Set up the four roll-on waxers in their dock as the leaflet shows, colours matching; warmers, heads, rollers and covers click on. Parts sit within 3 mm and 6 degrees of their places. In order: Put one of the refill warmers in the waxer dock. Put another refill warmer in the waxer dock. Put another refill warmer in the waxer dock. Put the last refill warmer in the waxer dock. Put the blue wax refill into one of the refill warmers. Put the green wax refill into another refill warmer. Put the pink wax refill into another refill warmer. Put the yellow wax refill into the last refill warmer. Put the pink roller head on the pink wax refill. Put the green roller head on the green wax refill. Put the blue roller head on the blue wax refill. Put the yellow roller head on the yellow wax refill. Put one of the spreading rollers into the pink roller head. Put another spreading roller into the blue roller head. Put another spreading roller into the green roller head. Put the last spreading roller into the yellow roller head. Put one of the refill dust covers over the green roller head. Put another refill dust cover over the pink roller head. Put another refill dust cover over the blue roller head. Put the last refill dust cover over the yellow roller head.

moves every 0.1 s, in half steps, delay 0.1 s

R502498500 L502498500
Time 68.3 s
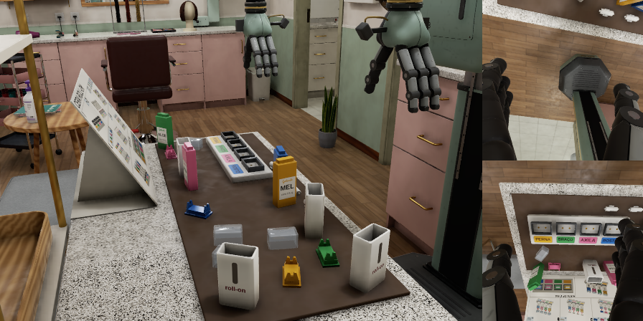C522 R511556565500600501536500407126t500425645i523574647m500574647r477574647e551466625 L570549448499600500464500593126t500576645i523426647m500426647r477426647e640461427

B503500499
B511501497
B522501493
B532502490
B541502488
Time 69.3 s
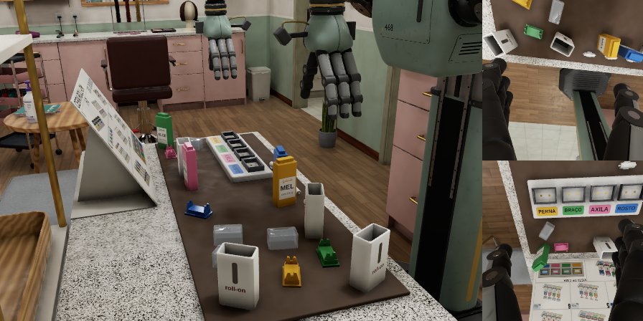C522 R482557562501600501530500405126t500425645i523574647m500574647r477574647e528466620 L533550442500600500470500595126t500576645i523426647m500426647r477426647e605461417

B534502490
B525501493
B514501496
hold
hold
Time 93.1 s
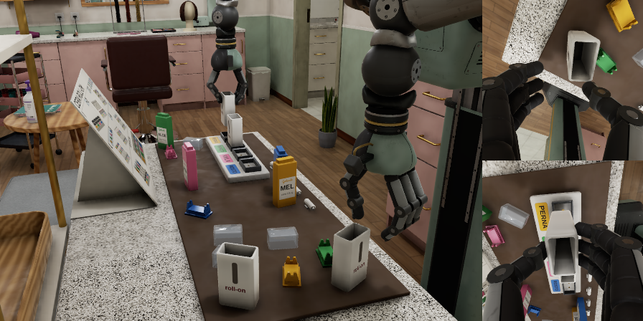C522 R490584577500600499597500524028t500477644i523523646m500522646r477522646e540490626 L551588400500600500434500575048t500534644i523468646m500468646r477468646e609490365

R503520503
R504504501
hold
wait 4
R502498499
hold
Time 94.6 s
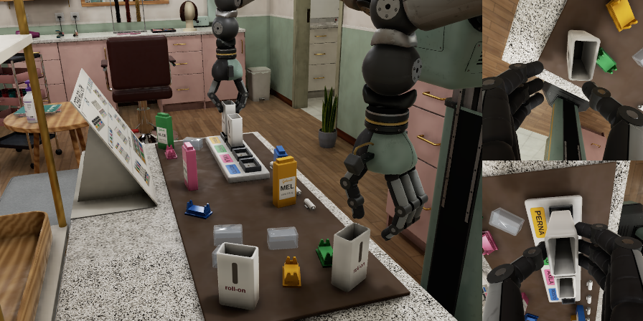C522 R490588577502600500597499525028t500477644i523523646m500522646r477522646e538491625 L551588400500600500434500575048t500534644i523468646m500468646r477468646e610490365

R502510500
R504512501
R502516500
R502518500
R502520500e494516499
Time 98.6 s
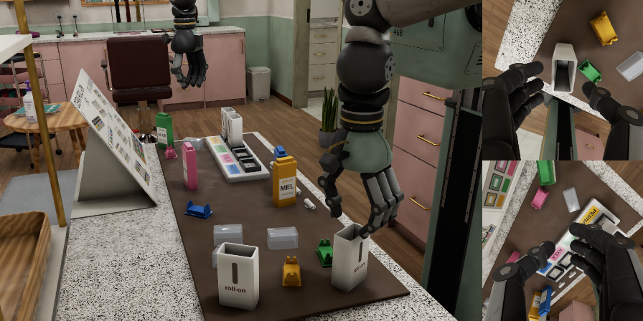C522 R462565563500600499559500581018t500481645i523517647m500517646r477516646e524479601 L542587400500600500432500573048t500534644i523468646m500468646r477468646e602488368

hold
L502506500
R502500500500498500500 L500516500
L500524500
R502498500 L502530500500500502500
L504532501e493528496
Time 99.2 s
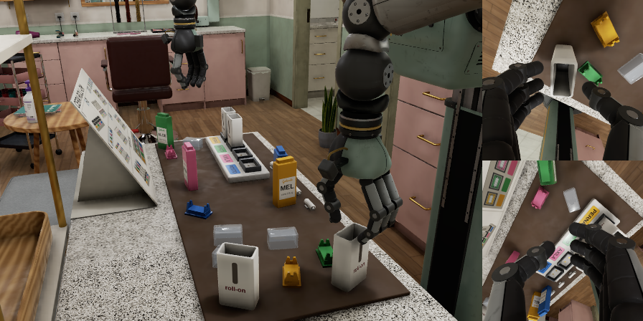C522 R462565563500600500558500582018t500481645i523517647m500517646r477516646e524479601 L542590400500600500432500573048t500534644i523468646m500468646r477468646e601489368

L504528501t500499500i500501500m500501500r500501500
L502518500t500495500i500505500m500505500r500505500
L502510500t500492500i500508500m500508500r500508500
L502504500t500489500i500511500m500511500r500511500
Lt500489500i500511500m500511500r500511500
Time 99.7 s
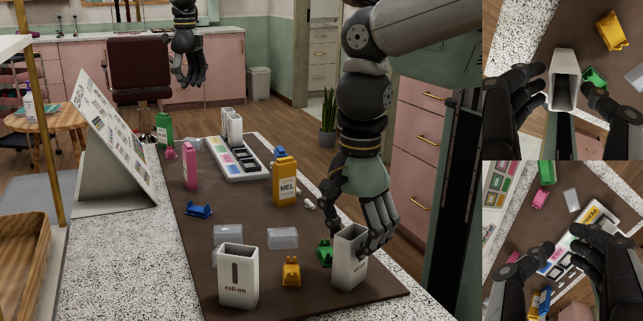C522 R462565563500600500558500582018t500481645i523517647m500517646r477516646e524479601 L542597400500600500432500573038t500529644i523474646m500474646r477474646e600494367

Lt500498500i500501500m500501500r500501500
Lt500488496i500505498m500505498r500505498
Lt500476490i500510496m500510496r500510496
Lt500471487i500515495m500514495r500514495
L501494502t500473488m500514495r500514495
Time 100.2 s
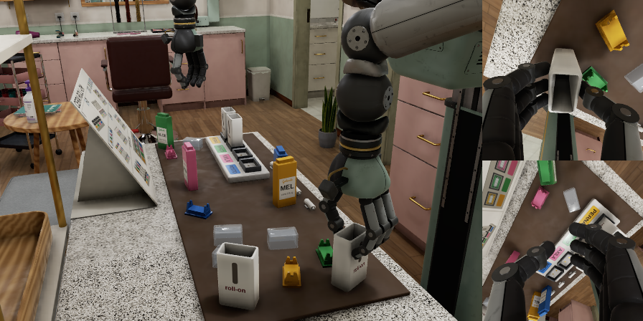C522 R462565563500600500558500582018t500481645i523517647m500517646r477516646e524479601 L542597400500600500432500573029t500524644i523478646m500478646r477478646e600494367

L501474506500498500500t500472488i500517495m500516495r500516495
L497452512500496500500
L492440533500492500500
L484440558500486500500
L477448579500480500500
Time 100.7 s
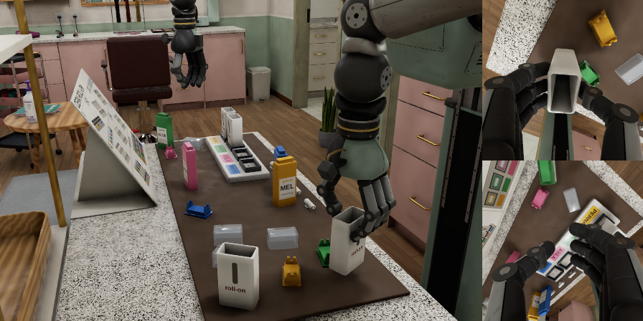C522 R462565562500600500558500582018t500481645i523517647m500517646r477516646e524479601 L541589404499600500429500571028t500524644i523478646m500478646r477478646e599490368

L471454592499476498500e428462544
L470458598500474498500e423462553
L472460598500476500500e429466555
L472460598500476500500e432466560
L473460594500474500500e440454570
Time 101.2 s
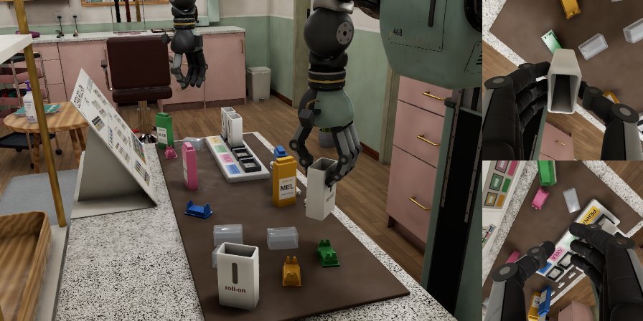C522 R462565563500600500558500582018t500481645i523517647m500517646r477516646e524479601 L532575430500600499415501552028t500524644i523478646m500478646r477478646e578479383

L472458596502474500500e445454573
L473460594502476500500e448468572
L471470592500476500500e446484571
L474480590500476500500e448494572
L473490594502474500500e449500576
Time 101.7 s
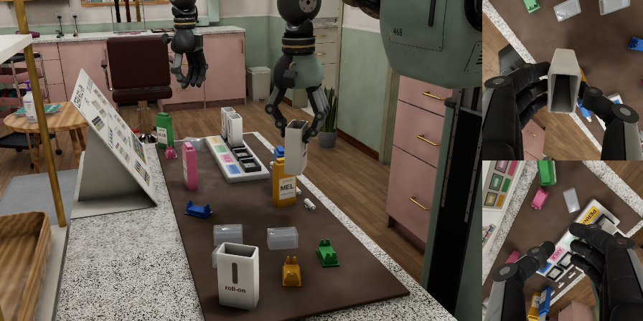C522 R462565563500600499558500582018t500481645i523517647m500517646r477516646e524479601 L524566456500600499405500531028t500524644i523478646m500478646r477478646e564471402

L470496598502474500500
L469498602500474500500
L471498602500474500500e461492600
L471498602501474502500e471490602
L470498598501474502500e474504597
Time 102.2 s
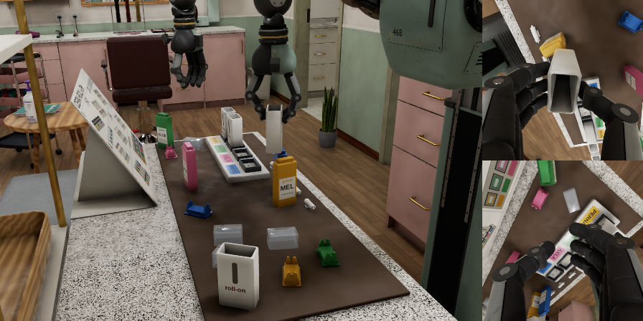C522 R462565563500600499558500582018t500481645i523517647m500517646r477516646e524479601 L514565484501600499400501506028t500524644i523478646m500478646r477478646e552470428

L475502585502476500500
L478510573500480502500
L482536566500482502500
L483560562501484502500
L484570558502484500500
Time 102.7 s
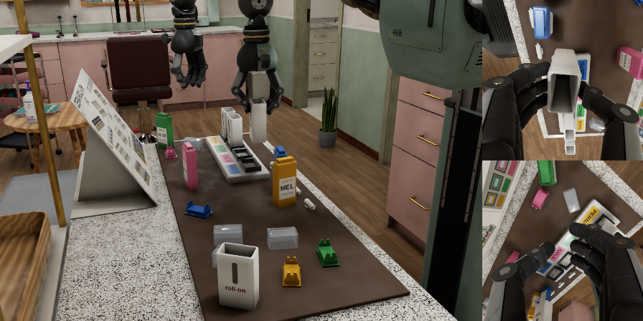C522 R462565563500600499558500582018t500481645i523517647m500517646r477516646e524479601 L508569504501600499401500487028t500524644i523478646m500478646r477478646e547475445

L485566552501486502500
L491550539501490502500
L496532526501494502500
L500514510
L504504501500500500500
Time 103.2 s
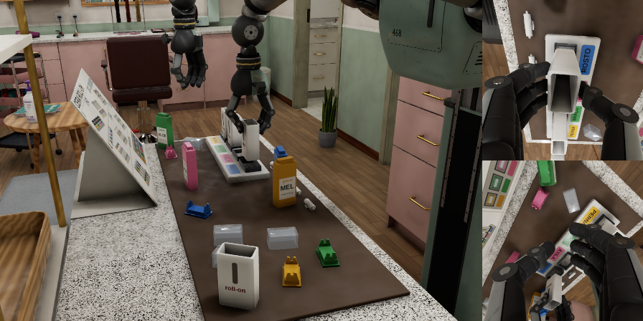C522 R462565563500600499558500582018t500481645i523517647m500517646r477516646e524479601 L503585517500600500403500476028t500524644i523478647m500478646r477478646e543487458

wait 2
L502496499
hold
L503496497
L503496495
hold
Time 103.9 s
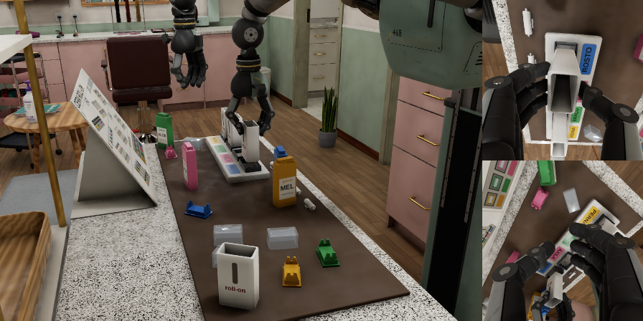C522 R462565563500600499558500582018t500481645i523517647m500517646r477516646e524479601 L503585517500600500403500476028t500524644i523478647m500478646r477478646e543488458

hold
L502498499
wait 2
L501500496
L499502496500498498500
L499506496
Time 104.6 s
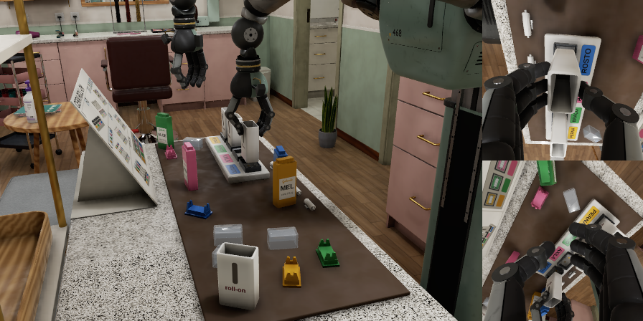C522 R462565563500600499558500582018t500481645i523517647m500517646r477516646e524479601 L503586516500600500403500476028t500524644i523478647m500478646r477478646e543488458

L500508498500500498500
L500508498
L502510499
L502510499
L502512499
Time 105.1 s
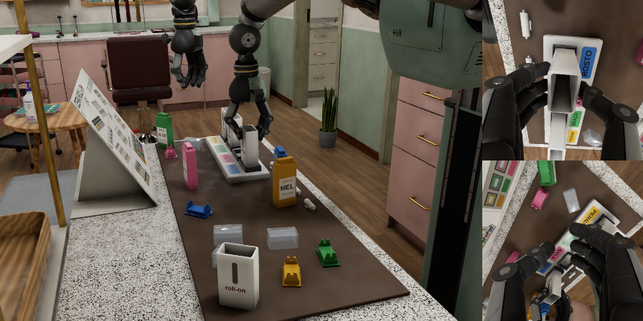C522 R462565563500600499558500582018t500481645i523517647m500517646r477516646e524479601 L503589516502600500403502475028t500524644i523478647m500478646r477478646e542491459

L502518499
L504522499
L504520499
L503524497
L503524497
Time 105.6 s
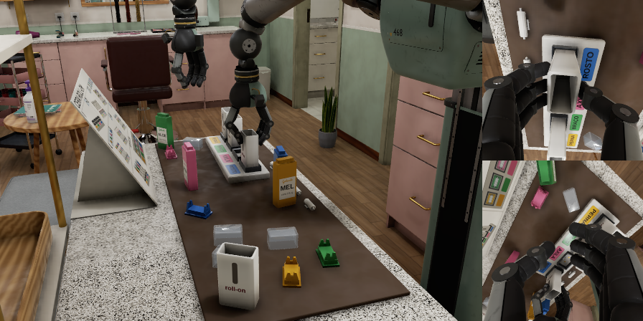C522 R463565563500600499558500582018t500481645i523517647m500517646r477516646e524479601 L503592516501600501403501475028t500523644i523478646m500478646r477478646e542492459

L503516497
L503504497
L503496497
L503492497
L503490497
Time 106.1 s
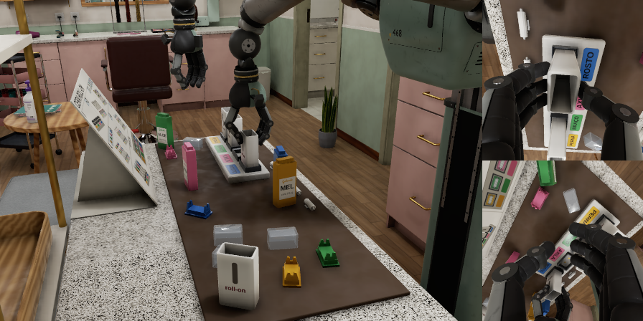C522 R462566563500600499558500582018t500481645i523517647m500517646r477516646e524479601 L503592516502600500403502476028t500523644i523478647m500478646r477478646e542492459

hold
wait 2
L503496497t500478491i500512496m500512496r500512496
L503500497t500492498i500504499m500504499r500504499
Lt500501500i500499500m500499500r500499500
hold
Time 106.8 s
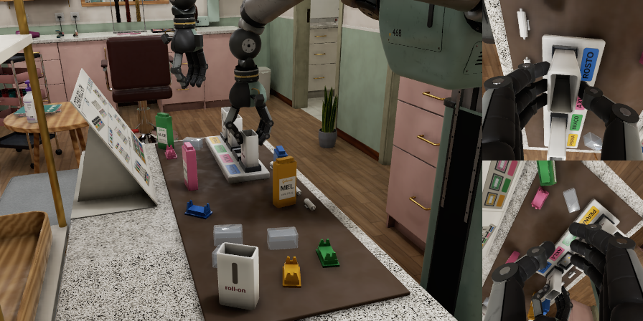C522 R462565563500600499558500582018t500481645i523517647m500517646r477516646e524479601 L503591516502600500403502475029t500524644i523477647m500477647r477477646e542492459

L503498497t500501500i500499500m500499500r500499500
L502494499
L502478499t500502500i500497500m500497500r500497500
L502458499t500507500i500492500m500492500r500492500
L502434499t500509500
L502420499t500506501
